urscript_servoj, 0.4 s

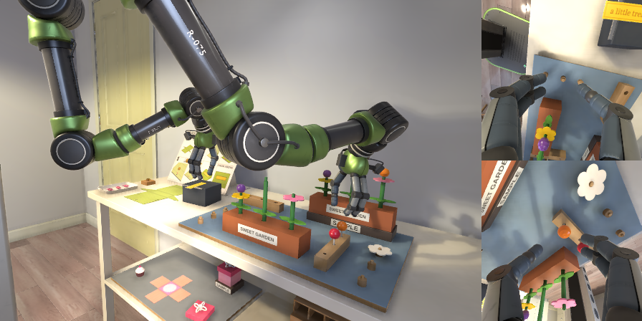R joints 20 28 75 -138 100 -67, 603 -331 888, -15 9 -98, -51 -86 0, 58, tips 0 -38 145, 12 37 146, -12 37 147. L joints -30 -1 120 150 92 36, 448 79 925, -2 8 -100, 96 27 0, 47, tips 0 33 145, 12 -31 147, -12 -32 147. Torso joints 644. Camera -75 -640 1114, 68 71 -16, 72 -69 3
servoj([0.3509, 0.4870, 1.3004, -2.4141, 1.7433, -1.1727]) # right
rq_move(138) # right
set_thumb([0.000, -0.038, 0.145]) # right
set_index([0.012, 0.037, 0.146]) # right
set_middle([-0.012, 0.037, 0.147]) # right
servoj([-0.5298, -0.0101, 2.1022, 2.6133, 1.5994, 0.6224]) # left
rq_move(160) # left
set_thumb([0.000, 0.033, 0.145]) # left
set_index([0.012, -0.031, 0.147]) # left
set_middle([-0.012, -0.032, 0.147]) # left
set_torso([0.644])

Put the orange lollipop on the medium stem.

servoj([0.3529, 0.4832, 1.2781, -2.4162, 1.7279, -1.1904]) # right
rq_move(156) # right
set_thumb([0.000, -0.033, 0.145]) # right
set_index([0.012, 0.032, 0.146]) # right
set_middle([-0.012, 0.032, 0.147]) # right
rq_move(159) # left
